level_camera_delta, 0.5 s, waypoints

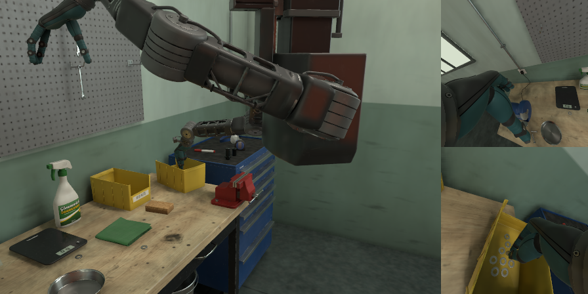R -205 564 1669, 6 99 -10, -52 12 84, 0, tips 15 40 125, 16 53 125, 6 45 63, -10 43 56. L -390 11 867, 0 100 0, 99 0 15, 96, tips 15 12 123, 21 -106 124, 4 -106 125, -13 -107 122. Base. Camera 670, 0 26 96, 100 0 0

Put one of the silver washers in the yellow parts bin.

R490563516501500500500t502511496i502489496m500500500r500500500 L500500500
